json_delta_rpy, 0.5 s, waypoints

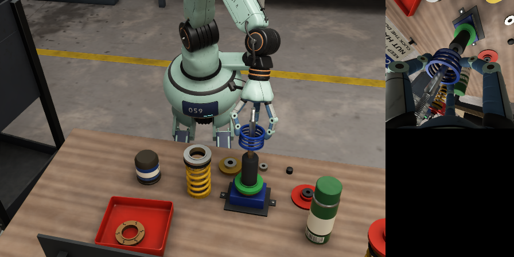R 469 190 280, 44 -7 -90, -31 92 -23, 64, tips 0 -46 146, 26 15 144, -38 24 147. Base. Camera 1410 129 1097, -75 -9 -65, -8 100 -4

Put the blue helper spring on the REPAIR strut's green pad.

{"arm": {"position": {"x": -1.5, "y": 0.6, "z": -44.2}, "rotation": {"roll": 0.1, "pitch": -0.1, "yaw": 0.0}, "grip": 0.35, "thumb": {"thumb_x": 0.0, "thumb_y": 10.6, "thumb_z": -1.6}, "index": {"index_x": -0.3, "index_y": -0.3, "index_z": -0.1}, "middle": {"middle_x": 8.9, "middle_y": -14.0, "middle_z": -3.0}}, "base": {"forward": 0.1, "left": 0.0, "turn_left": 0.0}}
